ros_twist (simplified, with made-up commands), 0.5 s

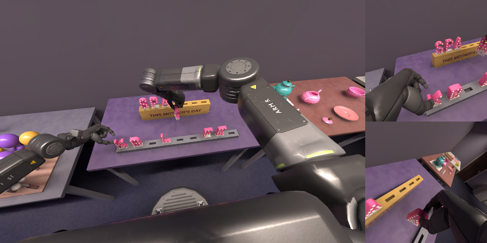R 528 -44 945, 0 0 -100, 22 -97 0, 6, tips 15 31 124, 16 59 126, 7 45 63, -10 43 56, -22 42 51. L 421 296 881, 0 -50 -87, -100 0 0, 18, tips 15 -24 124, 15 -70 126, 6 -43 74, -10 -40 66, -22 -39 59. Base. Head -8 52. Camera 74 -8 1415, 60 -9 -80, -15 -99 0

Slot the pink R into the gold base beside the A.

right_twist: {linear: {x: 0.043, y: 0.001, z: 0.018}, angular: {x: 0.01, y: 0.00, z: 0.71}}
right_gripper: {position: 0.000}
right_thumb: {thumb_x: 0.000, thumb_y: 0.000, thumb_z: 0.000}
right_index: {index_x: 0.000, index_y: 0.000, index_z: 0.000}
right_middle: {middle_x: 0.000, middle_y: 0.000, middle_z: 0.000}
right_ring: {ring_x: 0.000, ring_y: 0.000, ring_z: 0.000}
right_little: {little_x: 0.000, little_y: 0.000, little_z: 0.000}
left_twist: {linear: {x: 0.000, y: 0.000, z: 0.000}, angular: {x: 0.00, y: 0.00, z: 0.00}}
left_gripper: {position: 0.018}
left_thumb: {thumb_x: 0.000, thumb_y: 0.000, thumb_z: 0.000}
left_index: {index_x: 0.000, index_y: 0.000, index_z: 0.000}
left_middle: {middle_x: 0.000, middle_y: 0.000, middle_z: 0.000}
left_ring: {ring_x: 0.000, ring_y: 0.000, ring_z: 0.000}
left_little: {little_x: 0.000, little_y: 0.000, little_z: 0.000}
cmd_vel: {linear: {x: 0.000, y: 0.000}, angular: {z: 0.000}}
head: {pan: 0.00, tilt: 0.00}
